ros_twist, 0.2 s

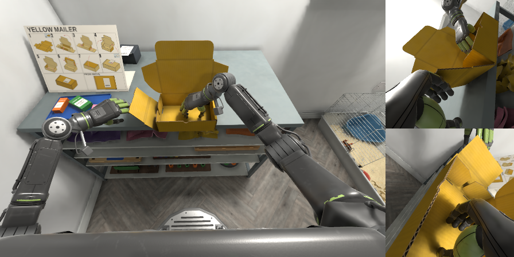R 547 -13 18, 16 0 -99, 6 100 1, 46, tips 15 16 124, 21 77 125, 4 77 125, -12 78 122, -28 80 109. L 507 270 66, 58 -22 -78, -38 78 -50, 41, tips 14 -19 124, 21 -75 125, 4 -75 125, -13 -76 122, -27 -78 109. Base. Head -1 54. Camera 92 -1 536, 59 -1 -81, -2 -100 0

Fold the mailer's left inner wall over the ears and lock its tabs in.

right_twist: {linear: {x: 0.000, y: -0.002, z: 0.000}, angular: {x: 0.00, y: 0.00, z: 0.00}}
right_gripper: {position: 0.052}
right_thumb: {thumb_x: 0.000, thumb_y: 0.000, thumb_z: 0.000}
right_index: {index_x: 0.000, index_y: 0.000, index_z: 0.000}
right_middle: {middle_x: 0.000, middle_y: 0.000, middle_z: 0.000}
right_ring: {ring_x: 0.000, ring_y: 0.000, ring_z: 0.000}
right_little: {little_x: 0.000, little_y: 0.000, little_z: 0.000}
left_twist: {linear: {x: 0.032, y: -0.094, z: 0.091}, angular: {x: -0.01, y: 0.03, z: -0.55}}
left_gripper: {position: 0.042}
left_thumb: {thumb_x: 0.000, thumb_y: 0.000, thumb_z: 0.000}
left_index: {index_x: 0.000, index_y: 0.000, index_z: 0.000}
left_middle: {middle_x: 0.000, middle_y: 0.000, middle_z: 0.000}
left_ring: {ring_x: 0.000, ring_y: 0.000, ring_z: 0.000}
left_little: {little_x: 0.000, little_y: 0.000, little_z: 0.000}
cmd_vel: {linear: {x: 0.000, y: 0.000}, angular: {z: 0.00}}
head: {pan: 0.00, tilt: 0.00}
